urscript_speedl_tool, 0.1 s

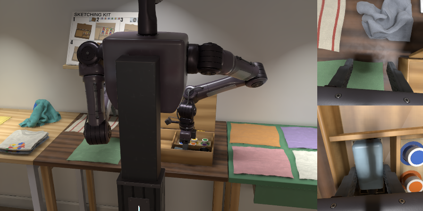R 117 774 1395, -2 100 0, 19 0 98, 45. L -199 670 1606, 8 94 33, 97 0 -22, 60. Base. Camera 814, 0 36 93, 100 1 0

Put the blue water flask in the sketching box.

speedl(in_tool([-0.011, -0.003, -0.002, 0.00, 0.00, 0.00]), a=5) # right
rq_move(158) # right
speedl(in_tool([-0.003, 0.000, -0.002, 0.00, 0.00, 0.00]), a=5) # left
rq_move(116) # left
set_base([0.000, 0.000, 0.00])
